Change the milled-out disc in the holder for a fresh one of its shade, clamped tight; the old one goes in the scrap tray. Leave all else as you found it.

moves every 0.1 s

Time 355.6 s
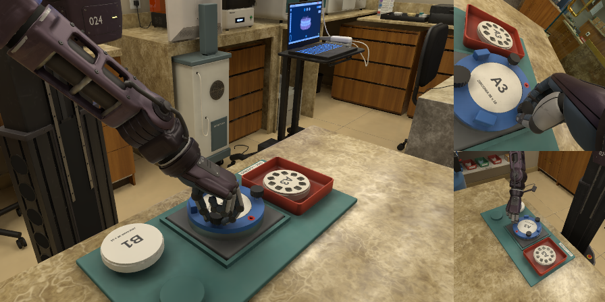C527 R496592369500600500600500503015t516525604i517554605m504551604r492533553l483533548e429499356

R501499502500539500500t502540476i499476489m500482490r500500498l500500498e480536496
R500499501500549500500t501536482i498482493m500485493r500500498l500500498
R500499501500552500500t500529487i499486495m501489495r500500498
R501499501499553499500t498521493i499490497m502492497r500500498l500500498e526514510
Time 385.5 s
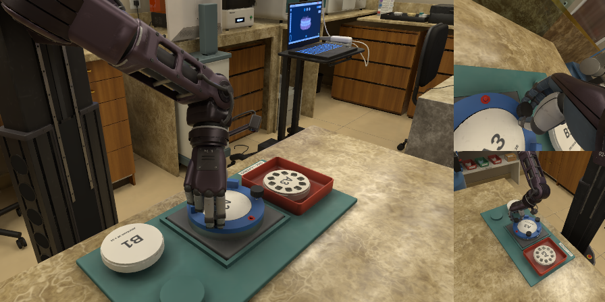C527 R496592369500600501487501401017t510523604i520553605m505551604r492535548l482534543e452507367

R502499500499553500500t506511497i499493498m501498499l500501500e536489530
R502499500500553500500t507519494i498490497m500494498r500501500
R502499500500551500500t508528489i497485495m500490496e526498527
R503499499500535500500t509531487i497483494m499488495
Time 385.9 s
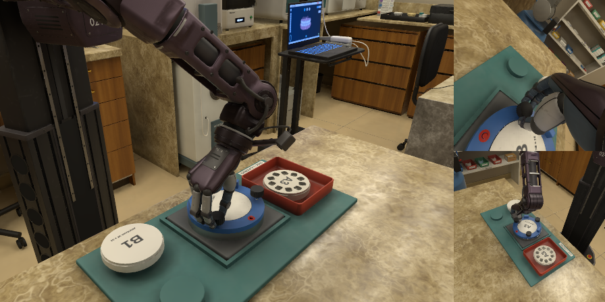C527 R496592370500600501423501436016t510523604i520553605m505551604r492536548l482535543e464505379

Rr500500499
Rt509528489i498483494l500500499
Rt509524491i498485495m501491496
Rt509519494i498488496m501494498
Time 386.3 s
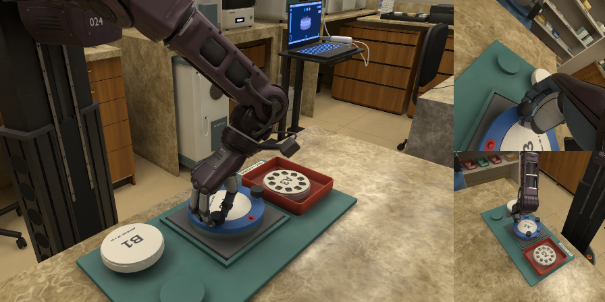C527 R496592370500600501415500447016t510524604i521553606m505551605r492536547l482535543e465505380

Rt505511497i498493498m500497499
R503499498t500502500i499499500m499499500
Rt499499500i500502500m499501500l500500501
Rt500497500i500504500m499503500
Rt501493499i500507499m500508499r500500501
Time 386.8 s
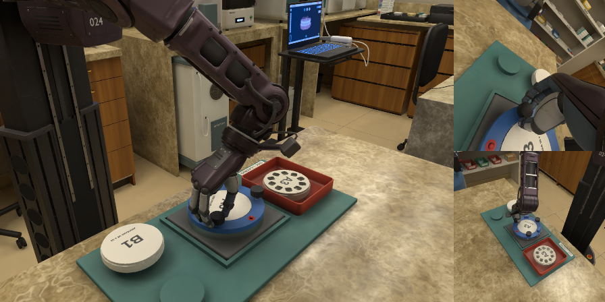C527 R496592369500600501415500447021t509522604i520556606m504553605r492536547l481535543e466505380

Rt503493500i500507500m501510500r500499503l500500501
Rt503496500i500504500m502508500l501498503
Rt502500500m501503500r500499505l501497504
R499499501500493500500t501501500m501500500r500499504l501499504e501494501
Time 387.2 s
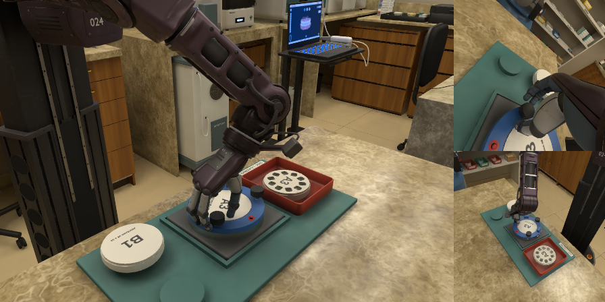C527 R497592369500600501415501447034t512516604i520562606m505563605r492534550l482533546e466505380

R499499501500474500500r500500503l500500503
R499499501500456500500r500500502l500500502
R499499501500449500500r500500502
R499499501500448500500l500500501e485487484
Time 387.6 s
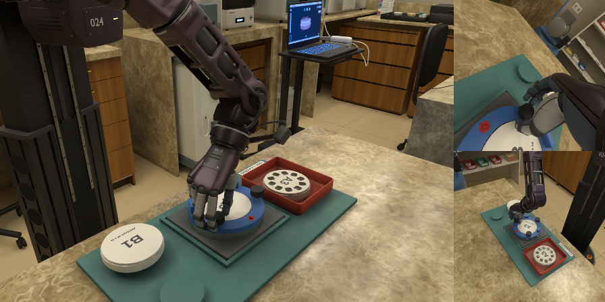C527 R497592369499600501454501411033t512517604i520562606m505562605r492534554l482533549e464498378

R499500502500448500500e472500472
R500500502500448499500r500500501e461512464
R500499501500449499500
R500499500500448499500
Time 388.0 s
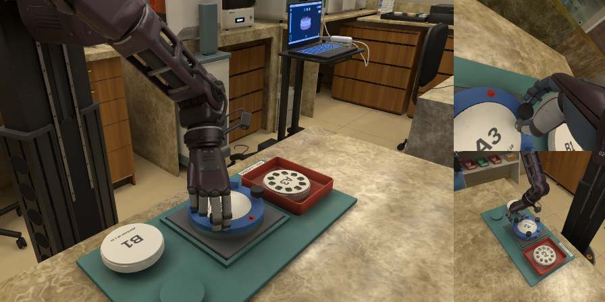C527 R497592369499600501527501404033t512517604i520562606m505562605r492534555l482533550e451499367

R500500502500448499500
R500499501500449499500
R500499500500449500500
R499499499500449500500
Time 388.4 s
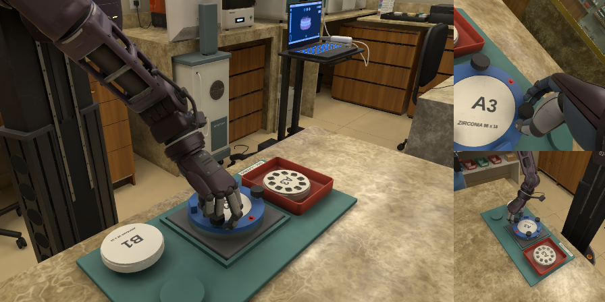C527 R497592370499600500586501449033t512517604i520562606m505562605r492534555l482533550e439497359

R499500499500448500500e460516484
R500499499500456499500
R501498498500475498500
hold
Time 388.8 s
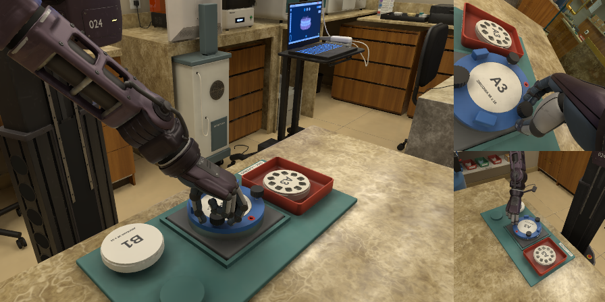C527 R496592369499600500600501505033t512517604i520562606m505562605r492534555l482533550e430499356

hold
hold
hold
hold
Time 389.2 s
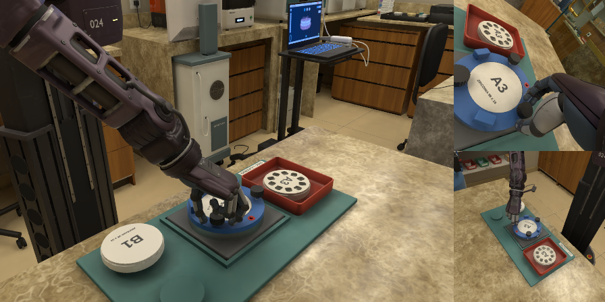C527 R497592369499600500600501505033t512517604i520562606m505562605r492534555l482533550e430499356

R500499501
Rt500503500i500495499m500497500
Rt500511500i500488499m500489500
Rt500511500i500489500m500488500
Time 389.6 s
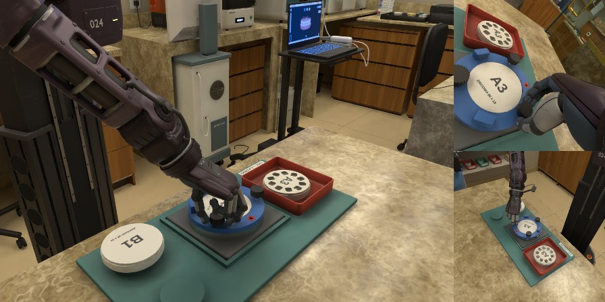C527 R497592369499600500600501505021t512522604i520555605m506556605r492534555l482533550e430499356

Rt500503500i500499500m500499500
Rt503520493i498492497m499495497r500500499l501500499
Rt506538479i497482492m499485491r500500497l501500498
R500499502500501500500t508547467i496475487m499478486
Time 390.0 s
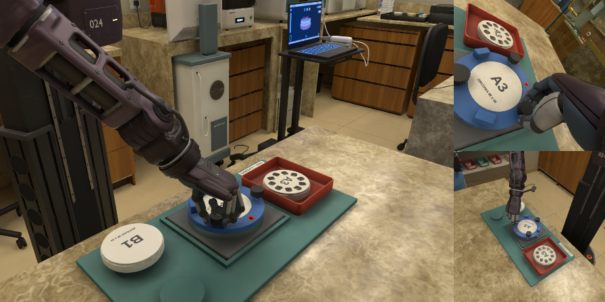C527 R496592369499600500600501505016t512525604i521555605m505552604r492534554l483533548e430499356

R502499503500518500500t508544469i496474487m499480488l500500498
R502499503500540500500t509545467i494471485m499478488r500500498l500500498
R501498501500554500500t511546467i495472486r500500498e487539498
R501498501500557499500r500500498l501501498
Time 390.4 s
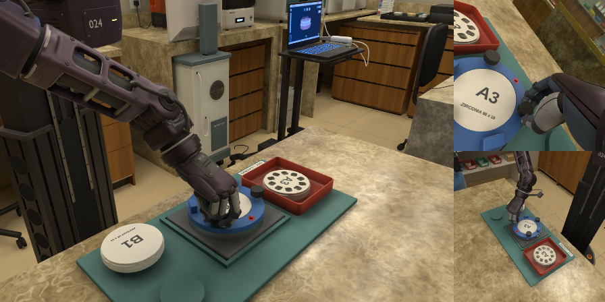C527 R496592369499600501587501450014t508526603i521553605m505552604r492534551l482533546e426508355

R501498501500540499500t514545468i495475487m499479488r500500498
R501498501499517499500t513542472i495476488m499481490r500500498l500500498
Rt514540475i496478490m499482491r500500498l500500498
Rt513539478i496479491m499483492r499501498
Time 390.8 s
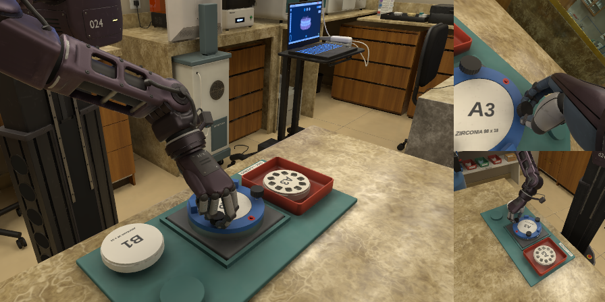C527 R496592369500600500571500430014t508526604i521553605m507552604r492534549l482533544e429513356

Rt512537479i495480491m498484492l500501499
R502498501500508500500t512535482i495481492m497485493
R502499501500530500500t511533484m498487494r500501499e520504508
R502499501501548500500t511532484i496481492l500501499e537500515
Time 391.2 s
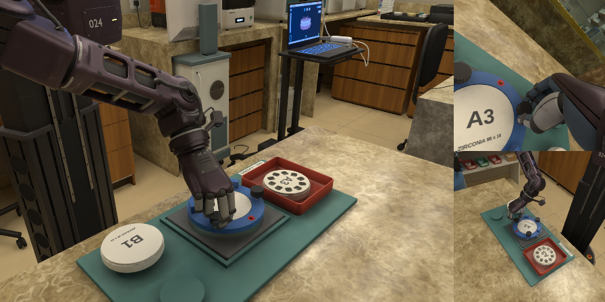C527 R496592369499600501550501413015t513524604i518554605m504550604r491535548l482534543e432514358

R502500502501556500500t508533484i498481492m500490495r500501499e551486522
R503499501499549500500t506536481i499479491m500489495r500501499e550478524
R504498500498529500500t505540477i499475489m500487494
Rt506542474i497474488m500486493
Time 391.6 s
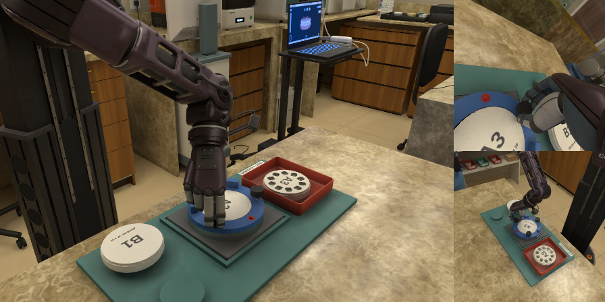C527 R496592370500600500497500400015t513525604i520554605m504551604r492536547l482535542e449509365

Rt507541475i496475488m500485492
R503499499500500500500t508540476
Rt507539477i497476489m499486493
R504499500500501500500t506538478i497477490m498487493e502496501
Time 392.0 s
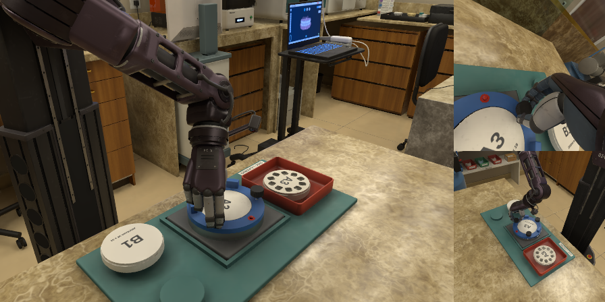C527 R496592369499600501496501400015t513525604i521554605m505550604r492536547l482535542e449509366

R504499500500514499500e514491509
R503499500500532499500t507537480i495478490m499488494e525488519
R503499500500542500500t508535481i493480491m499488494e529489524
R503499499500545500500t511534483i494481492e527493525
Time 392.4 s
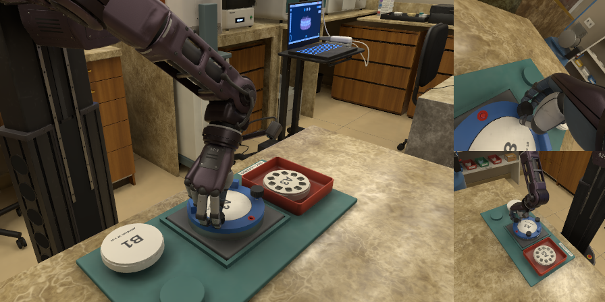C527 R496592370499600501453501412014t508525604i521553605m504552604r492536547l482535542e458505372

R502498499500546500500
R501499499500545500500
R502498499499531499500t513533484m500488495
R502498498499514499500t514530486m500491496
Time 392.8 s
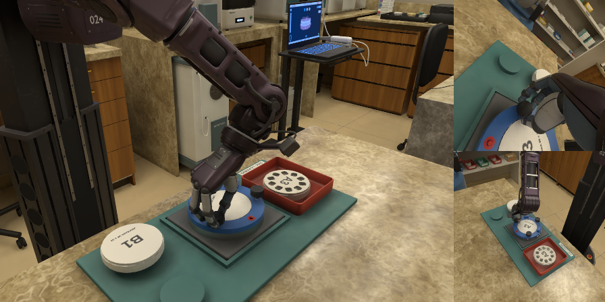C527 R496592370500600501416500446011t507527603i527550605m504551604r492536547l482535542e465505380

Rt515527487i490483492m500492496
Rt516525489m501493497
Rt516524489i492483492
Rt508516495i497488496m501496499e502496502
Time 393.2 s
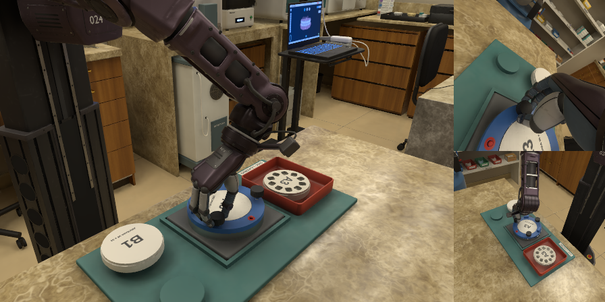C527 R496592370500600501415501447015t514525604i521554605m505550604r492536547l482535542e465505380

Rt496504499i501495499m500499500
Rt494500499i502500500m499502500
R502499497t495498499i502502500m499504500
Rt499494499i502507499m500508500r500499501l500499501
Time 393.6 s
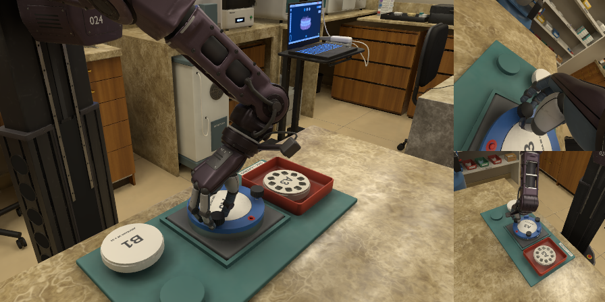C527 R497592369500600501415501447020t508522604i524555605m503554605r492536547l482535542e466504381

Rt502492500i499508500m501511500l500499503
Rt504494501i497505500m501511500r500498505l501498504
Rt503498501m501504500r500499504l500499505
R500499501500492500500i498500500m501499500l500499502
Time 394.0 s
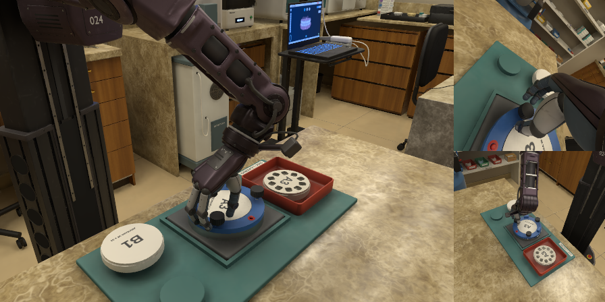C527 R497592369500600501416501446035t511516604i521562605m505564605r492534551l482533547e466504381

R500499501500471500500t502502500i499500500r500500502l500500501
R499499501500452500500t501501500i499500500l500500501
R499499502500445500500r500500502
R499499502500444500500l500500501e481488480
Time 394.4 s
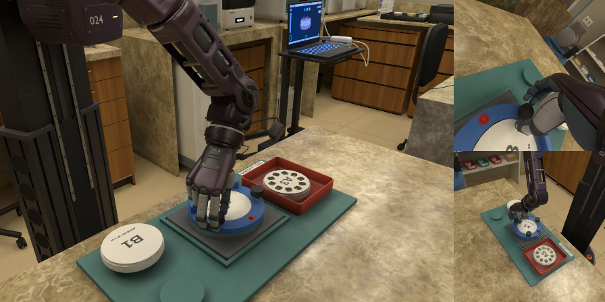C527 R497592369500600501468501405033t512517604i520562605m505562605r492534553l482533548e464498378

R499500502500444500500r500500502l501500501e467501468
R499500501500444500500l501500501e456513461
R500500501500444499500r500500502
R500499500500444499500l500500501
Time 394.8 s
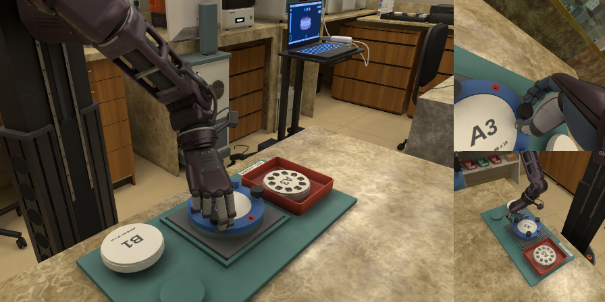C527 R497592369499600501547501412033t512517604i520562605m505562605r492534555l482533549e449499365

R500499502500445499500
R500498501500453499500
R500499499500473499500
hold
